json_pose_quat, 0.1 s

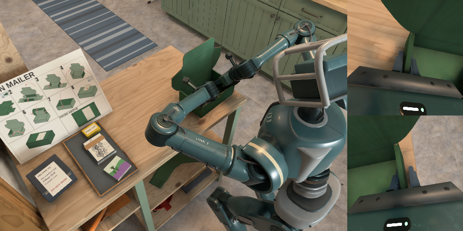R 476 -117 876, 64 -2 -77, 2 -100 4, 20. L 481 98 876, 60 0 -80, 0 -100 0, 13. Base. Camera -90 662 1761, 48 -41 -77, -67 -75 -2
{"right": {"position": [0.476, -0.117, 0.876], "rotation": [0.016, 0.941, 0.018, 0.338], "gripper": 0.020}, "left": {"position": [0.481, 0.098, 0.876], "rotation": [0.001, 0.949, -0.002, 0.315], "gripper": 0.013}, "base": [0.000, 0.000, 0.000]}

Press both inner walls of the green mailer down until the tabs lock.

{"right": {"position": [0.483, -0.118, 0.853], "rotation": [0.027, 0.935, 0.016, 0.353], "gripper": 0.023}, "left": {"position": [0.482, 0.099, 0.868], "rotation": [-0.002, 0.948, -0.002, 0.319]}}
